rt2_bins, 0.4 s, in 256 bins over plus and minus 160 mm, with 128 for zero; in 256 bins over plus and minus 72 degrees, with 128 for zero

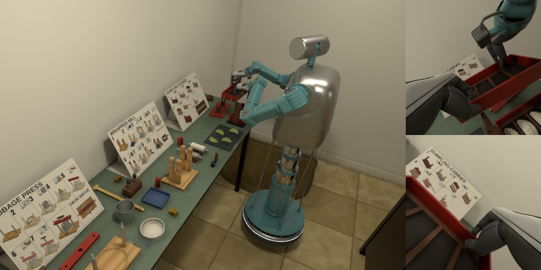R 544 -253 234, 21 -1 -98, 98 -4 21, 0, tips 16 38 124, 17 53 126, 6 45 62. L 446 -113 234, 20 -24 -95, -98 0 -20, 1, tips 15 -39 124, 20 -54 125, 4 -55 125. Base. Camera -105 1714 1175, 33 -76 -56, -89 -44 7

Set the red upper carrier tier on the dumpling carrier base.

0 91 95 127 127 128 129 254 128 128 128 128 128 128 128 128 128 91 94 127 128 128 129 255 128 128 128 128 128 128 128 128 128 128 128 128
